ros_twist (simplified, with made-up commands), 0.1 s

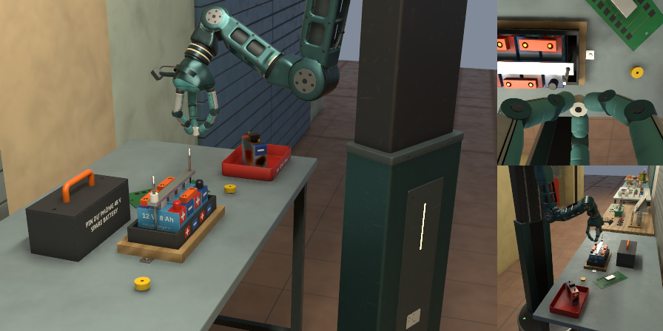R 350 161 1000, 0 0 -100, 3 -100 0, 13, tips 0 -16 152, 12 7 151, -13 8 152. Base. Camera -842 1039 1450, 71 -62 -35, -66 -75 0

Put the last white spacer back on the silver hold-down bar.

twist: {linear: {x: -0.011, y: 0.067, z: -0.002}, angular: {x: -0.04, y: -0.01, z: -0.12}}
gripper: {position: 0.000}
thumb: {thumb_x: 0.000, thumb_y: 0.000, thumb_z: 0.000}
index: {index_x: 0.000, index_y: 0.000, index_z: 0.000}
middle: {middle_x: 0.000, middle_y: 0.000, middle_z: 0.000}
cmd_vel: {linear: {x: 0.000, y: 0.000}, angular: {z: 0.00}}
